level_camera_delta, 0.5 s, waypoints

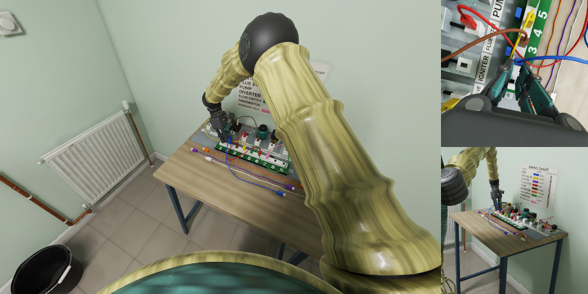R 29 615 706, 32 94 -15, -46 1 -89, 15. Base. Camera 684, 0 69 72, 100 0 0

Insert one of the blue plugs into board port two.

R500506500500500500492 B500500500
